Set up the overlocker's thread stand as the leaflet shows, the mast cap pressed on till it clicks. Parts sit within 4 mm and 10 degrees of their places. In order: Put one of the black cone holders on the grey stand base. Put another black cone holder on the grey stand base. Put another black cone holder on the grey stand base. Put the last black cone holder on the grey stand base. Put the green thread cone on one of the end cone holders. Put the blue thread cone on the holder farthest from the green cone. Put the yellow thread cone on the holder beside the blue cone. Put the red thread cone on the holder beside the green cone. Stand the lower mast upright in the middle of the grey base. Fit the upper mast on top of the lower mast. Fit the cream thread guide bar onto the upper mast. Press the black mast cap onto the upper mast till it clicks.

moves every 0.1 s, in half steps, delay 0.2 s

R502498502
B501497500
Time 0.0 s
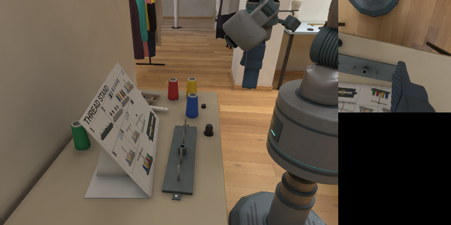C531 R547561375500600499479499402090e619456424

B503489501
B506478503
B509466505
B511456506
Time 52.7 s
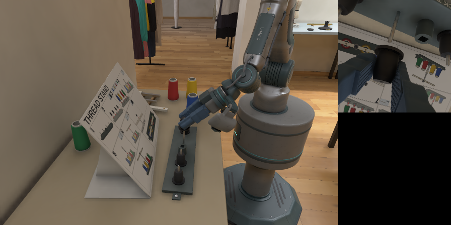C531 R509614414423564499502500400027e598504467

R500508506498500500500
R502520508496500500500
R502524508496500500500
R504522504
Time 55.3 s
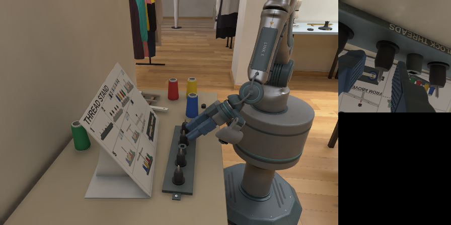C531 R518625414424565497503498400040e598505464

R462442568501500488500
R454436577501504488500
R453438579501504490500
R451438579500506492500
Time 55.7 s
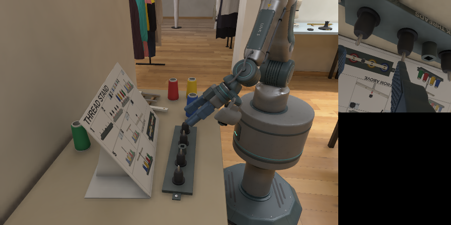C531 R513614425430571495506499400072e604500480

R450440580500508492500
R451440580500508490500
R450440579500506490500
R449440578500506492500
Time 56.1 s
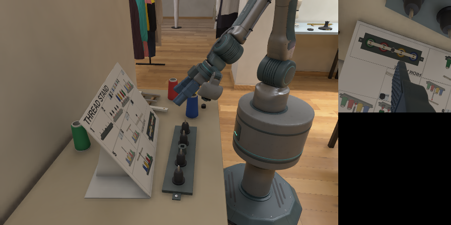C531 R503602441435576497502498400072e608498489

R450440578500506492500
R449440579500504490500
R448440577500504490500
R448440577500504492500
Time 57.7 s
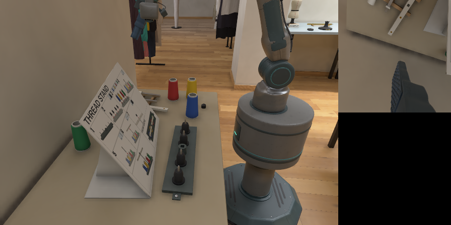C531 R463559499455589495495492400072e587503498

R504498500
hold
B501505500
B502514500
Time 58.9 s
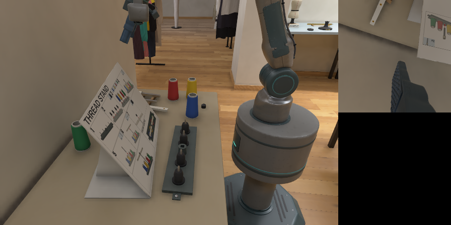C531 R453559468454589496494492400072e578503466

B510571500
B510569500
B509565500
B509561500
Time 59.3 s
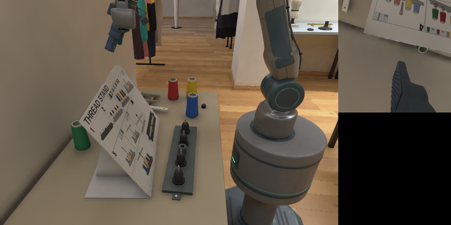C531 R446559443454589496494492400072e570503438

B508554499
B506546499
B505537500
B504527500
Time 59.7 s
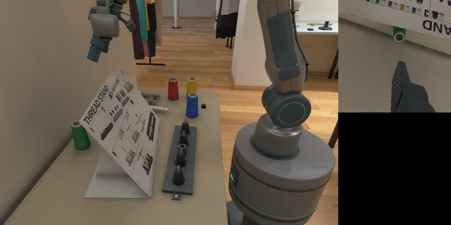C531 R439559420454589496494493400072e563503416

B502517500
hold
hold
hold
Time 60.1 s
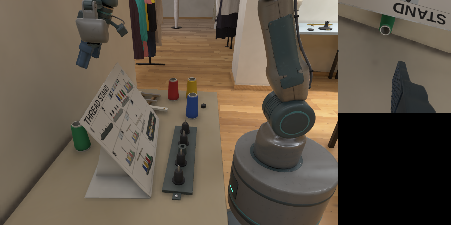C531 R436559410454589496494493400072e561503408

hold
hold
hold
hold
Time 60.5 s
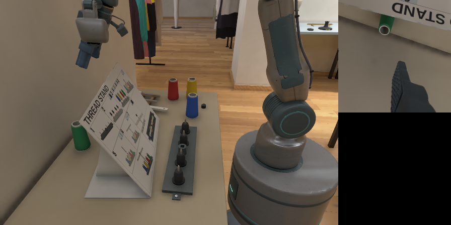C531 R436559410454589496494492400072e561503409

R490510503500500496500
R476526504499498490500
R454548505499498480500
R442560507501498476500
R440574507500498472500
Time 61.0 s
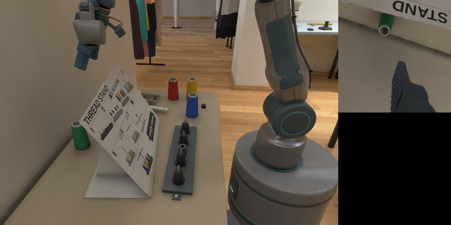C531 R433562411459591495495492400072e552507409

R448580507499498472500
R462582506499498474500
R474582505499498476500
R486580503499498478500
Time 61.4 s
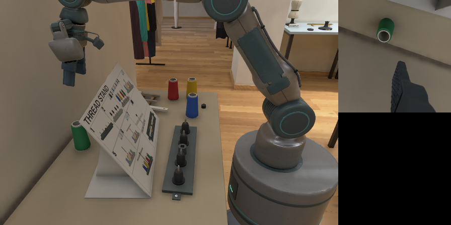C531 R421578412478597494495493400072e528521411

R490580502499498480500
R498574502500498486500
R502568502500500492500
R506554502500500496500
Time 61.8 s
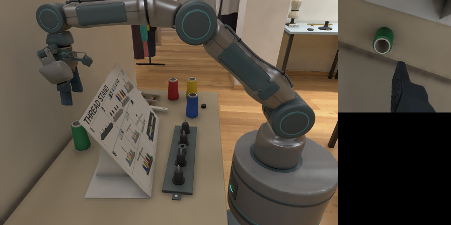C531 R417595413494600494495494400072e516533412

R506542502
R504522502
hold
hold
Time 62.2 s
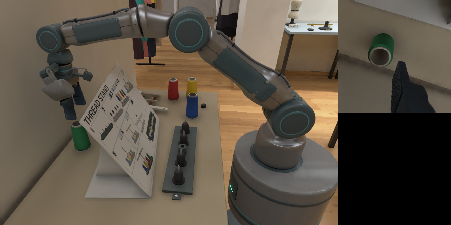C531 R418606413497600494495494400072e515535412

hold
hold
R502512498
R502528496
R502550496
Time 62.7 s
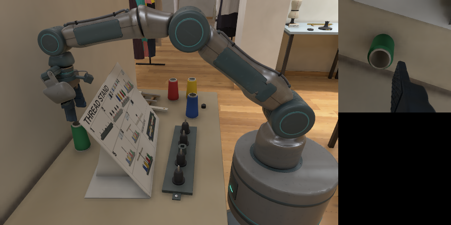C531 R418607413496600494495494400072e515534412

R500562496
R502562498
R502550500
R502534500
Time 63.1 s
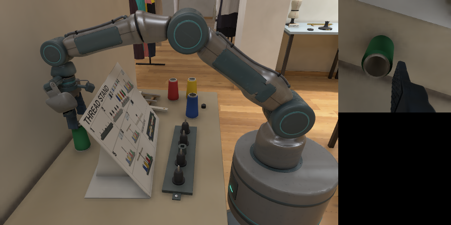C531 R418618412497600494495494400072e513537412

R502522500
R502510500
R502502502
hold
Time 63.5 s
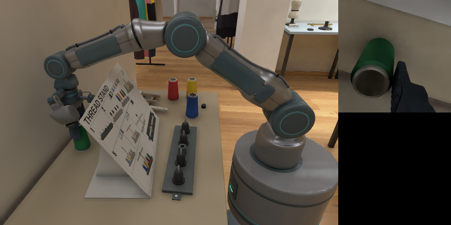C531 R418625412497600494495494400072e512538412

R502498500498500500460
R502496500498500500460
R502496500500500500460
R502496500500500500460
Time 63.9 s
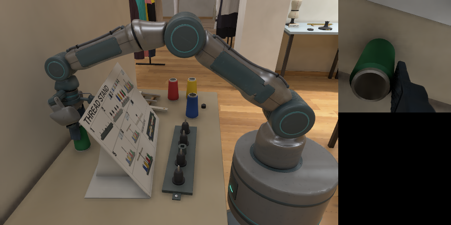C531 R417625412496600493495493400063e512538412

R502498500500500500490
R502498502500500500490
R502496502500500500490
hold
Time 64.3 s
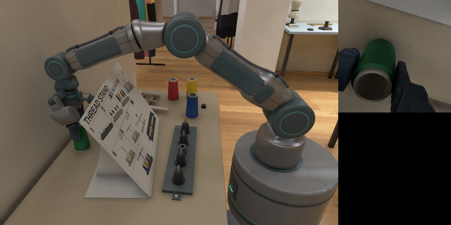C531 R417625412497600493495493400048e512538412

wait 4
R502476500
R502452500502500502500
R502420500
R502402500502502502500
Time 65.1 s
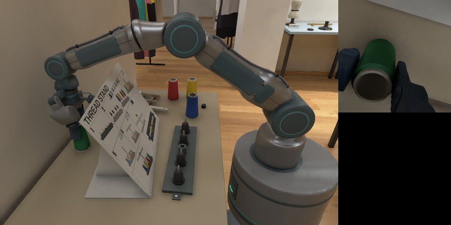C531 R417623413497600493495493400048e513537412

R502392500500502502500
R502392500500500504500
R508388500500500510500
R516384501501502518500
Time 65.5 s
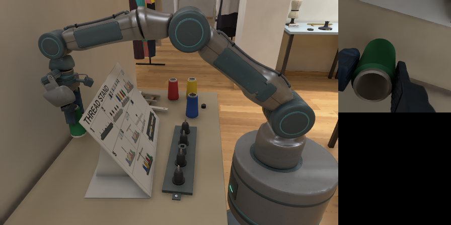C531 R417603412495600494494494400048e516533411

R524380501501502524500
R530382503503502526500
R538388502503502524500
R546390504501502522500
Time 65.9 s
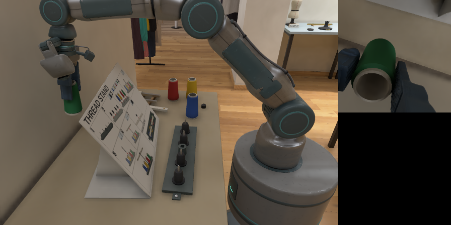C531 R421580413482598495494493400048e530520411

R554392505501502518500
R561396509501502516500
R571408510501502512500
R583420515501502508500
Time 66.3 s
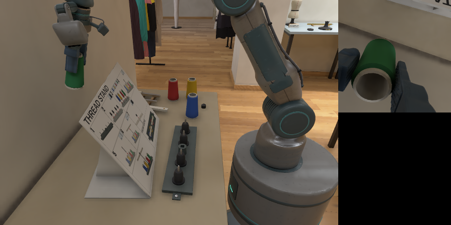C531 R430558413467594496494494400048e548508410

R599444520
R610470524500502498500
R616498528499504492500
R614518527501502486500
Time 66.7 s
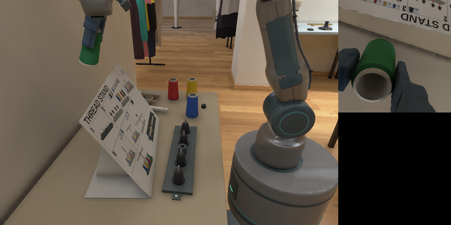C531 R448544417462592497493493400048e568501410

R614532523501502484500
R614538520499502484500
R612548518499502484500
R606558516499502484500
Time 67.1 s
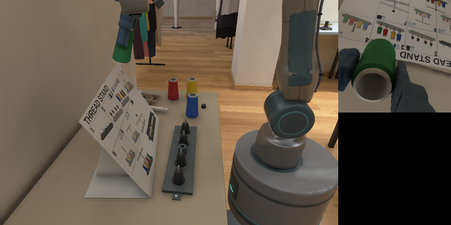C531 R471549422469595497490494401048e586498408

R596572513498502484500
R588580513498502484500
R576590512498500484500
R566596511499500486500
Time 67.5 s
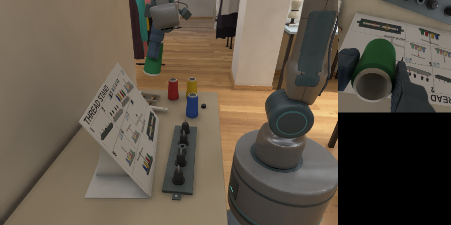C531 R492562425478598496489493401048e599498406

R558600512501502486500
R554602513501502488500
R550602513499502488500
R547596511499502490500
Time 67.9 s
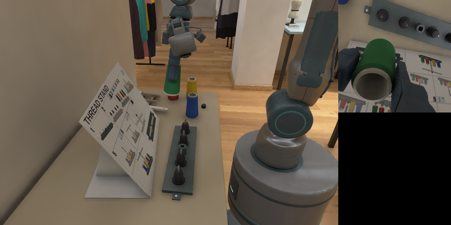C531 R504582428488599495487494401048e600498405

R537576508499502492500
R527550505501500494500
R514524502
hold
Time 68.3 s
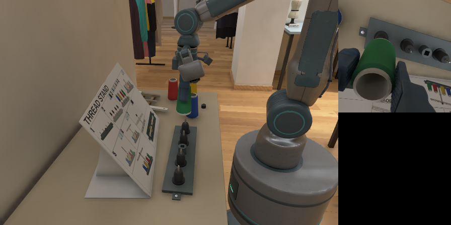C531 R513601430494600494485493401048e597498406

hold
R502496500
R502500500
R500514504498500500500
R497532506496500498500
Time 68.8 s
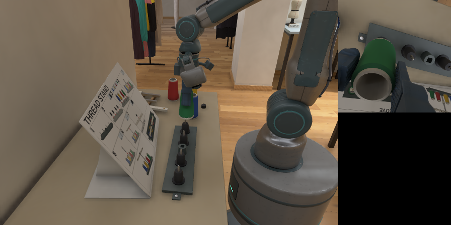C531 R514603431496600495486494401048e597498406

R496544504
R500550500
R504550498
R504548500
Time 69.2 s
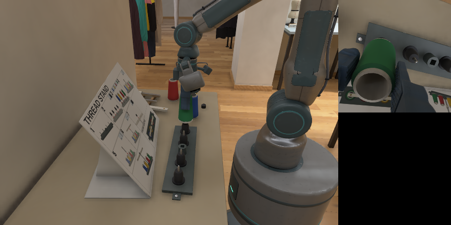C531 R513611432497600493486492401048e590498408

R502538500
R502528500
hold
R502502500
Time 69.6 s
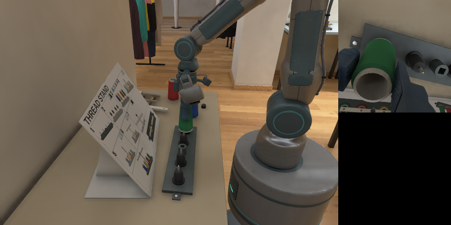C531 R513620432496600493486492401048e585498410

hold
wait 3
R500498498
hold
hold
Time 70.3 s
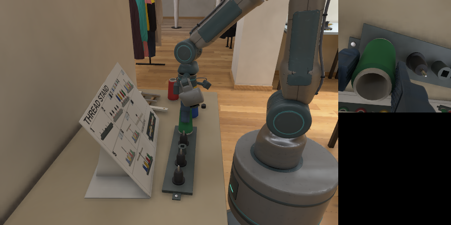C531 R513621432496600493486492401048e585498410

hold
R502498500500500500510
R502498500500500500507
hold
hold
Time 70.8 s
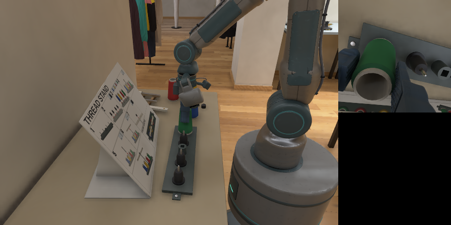C531 R513621431496600493486492401049e585498410

hold
hold
R502480498
R502460496
R502436498
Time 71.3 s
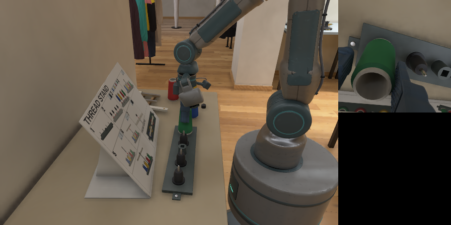C531 R513620431497600493486492401055e585498410

R502426500500500502500
R501438492500500504500
R497458476503498508517
R488472447503488512500
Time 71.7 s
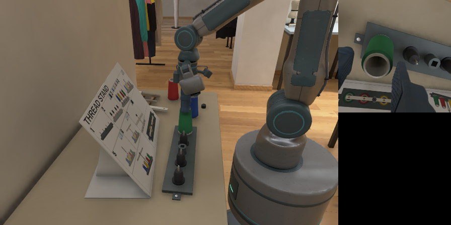C531 R513607431495600493486492401055e594497407

R483476419502480514500
R482476403501476516500
R479476399501474516500
R479478398498474516500
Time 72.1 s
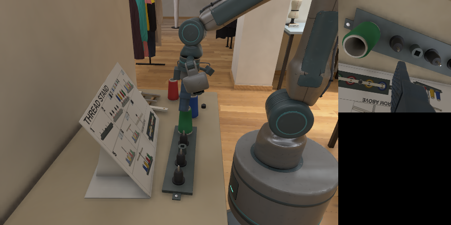C531 R510602416487599495498494400072e603498405

R480480405497476514500
R484482426497482512500
R490486448497488508500
R496492473
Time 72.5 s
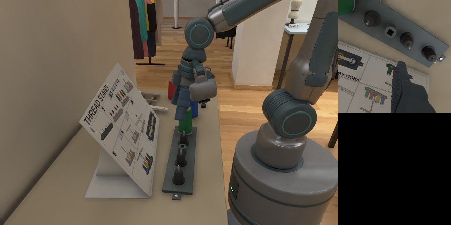C531 R506598398478597492514495401072e607498408

R500498490498498502500
hold
hold
hold
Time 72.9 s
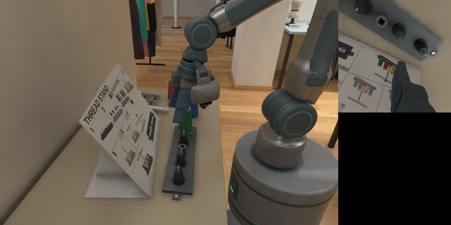C531 R505598394477597491517494402072e607498408

B499496500
B498488500
B496478500
B495468500
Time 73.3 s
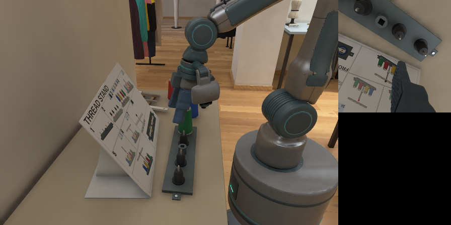C531 R506598397477597491517494402072e608498410

B493460500
B492452500
B490445499
B489439499
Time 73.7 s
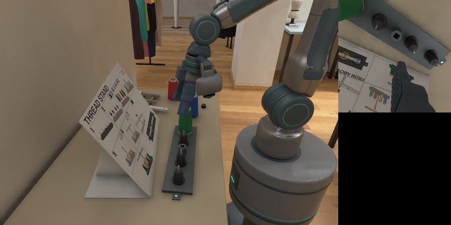C531 R511598411477597490517494402072e613498425

B489435500
B488431500
B488429500
B487427499
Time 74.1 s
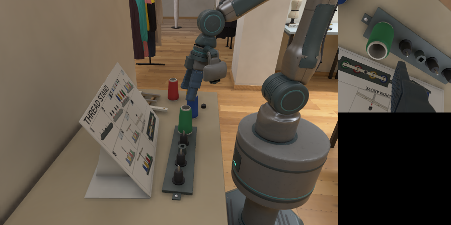C531 R519598436477597490517494402072e621498450

B487427499
B487428500
B488431500
B489435500
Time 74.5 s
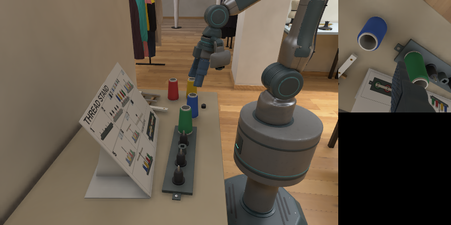C531 R529598466477597490517494402072e631498479

B490440499
B491446500
B492453500
B493461500
